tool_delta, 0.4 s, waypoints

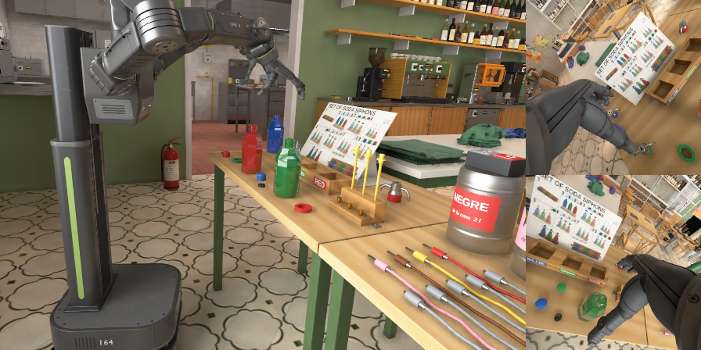R 58 64 1093, -4 98 18, 99 1 15, 81, tips 13 -26 94, 18 101 97, 3 103 97, -11 103 94, -24 99 77. L -17 21 1516, 0 100 0, -99 0 -12, 81, tips 13 10 103, 18 -89 104, 3 -90 105, -11 -90 102, -24 -88 86. Base. Camera 1123, 1 28 96, 100 -5 0

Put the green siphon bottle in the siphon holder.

R460533582502547493500t500506504i500499500m500499501r500499500l500500500 L500500500500500500500
